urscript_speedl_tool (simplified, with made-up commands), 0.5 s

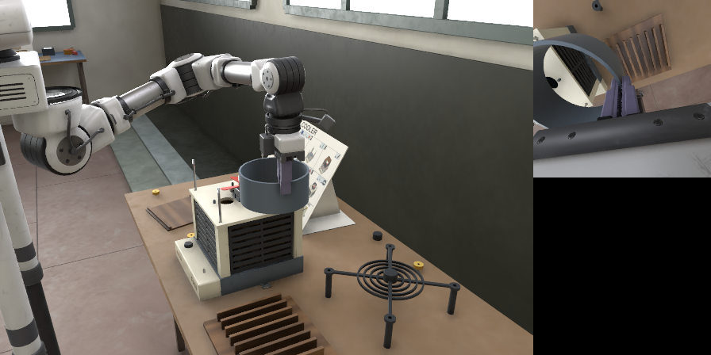R 28 392 862, 0 100 0, 27 0 -96, 3. Base. Camera 725, -1 40 92, 100 2 0

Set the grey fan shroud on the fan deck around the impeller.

speedl(in_tool([-0.041, -0.232, -0.032, 0.01, 0.00, 0.03]), a=5)
rq_move(255)
set_base([0.000, 0.000, 0.000])
